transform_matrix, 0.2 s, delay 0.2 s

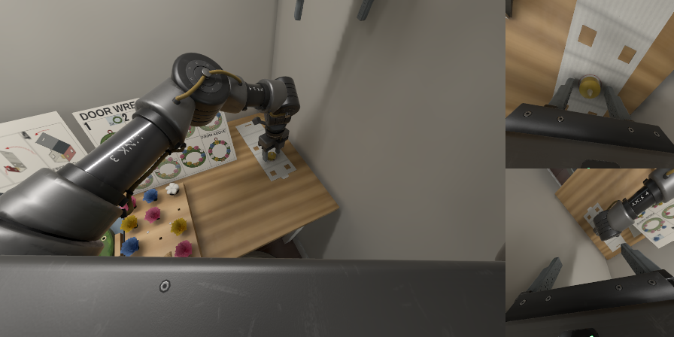R 539 -141 1256, 0 0 -100, 0 100 0, 110. L 562 -73 801, 0 -1 -100, 60 -80 0, 58. Base. Camera 121 1 1354, 55 1 -83, 1 -100 0
right matrix: -1.000 0.000 0.000 0.539 0.000 1.000 0.001 -0.141 0.000 0.001 -1.000 1.256; gripper: 0.110
left matrix: 0.801 0.599 -0.001 0.562 0.599 -0.801 -0.005 -0.073 -0.004 0.003 -1.000 0.801; gripper: 0.058
base: 0.000 0.000 0.000

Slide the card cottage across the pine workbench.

right matrix: -1.000 0.000 0.001 0.539 0.000 1.000 0.000 -0.140 -0.001 0.000 -1.000 1.256
left matrix: 0.801 0.599 0.000 0.542 0.599 -0.801 -0.006 -0.047 -0.004 0.004 -1.000 0.864
